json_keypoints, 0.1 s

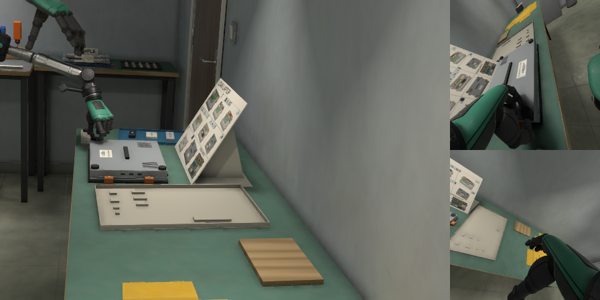R 438 -195 444, 0 0 -100, 100 0 0, 96, tips 15 -12 123, 21 106 124, 4 106 125, -13 107 122, -28 104 102. L 373 467 41, -1 1 -100, -66 75 1, 16, tips 17 -25 107, 17 -69 108, 6 -43 73, -10 -39 64, -21 -39 59. Base. Camera 906 -1664 658, -4 96 -27, 99 6 8
{"right": {"points": [438.3, -195.3, 563.8, 380.3, -195.5, 443.8, 496.3, -195.4, 443.8], "thumb": [15.0, -12.0, 123.1], "index": [21.1, 105.6, 124.2], "middle": [3.9, 106.3, 125.3], "ring": [-12.5, 106.7, 121.6], "little": [-28.2, 104.4, 102.2]}, "left": {"points": [373.9, 466.4, 161.2, 360.7, 480.6, 41.4, 384.4, 453.7, 41.0], "thumb": [16.9, -25.3, 106.7], "index": [17.0, -68.9, 108.2], "middle": [6.4, -43.4, 72.9], "ring": [-10.1, -39.3, 63.6], "little": [-21.5, -38.9, 58.8]}, "base": [0.0, 0.0, 0.000]}

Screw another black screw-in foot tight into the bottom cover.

{"right": {"points": [438.2, -195.6, 562.8, 380.2, -195.8, 442.8, 496.2, -195.7, 442.8]}, "left": {"points": [371.5, 466.8, 161.2, 354.6, 475.3, 41.3, 387.1, 459.9, 41.0], "thumb": [17.5, -25.1, 106.7], "index": [16.3, -68.6, 108.3], "middle": [6.4, -43.8, 74.3], "ring": [-10.1, -39.3, 64.7], "little": [-21.2, -39.4, 58.6]}, "base": [-0.1, -0.1, 0.000]}
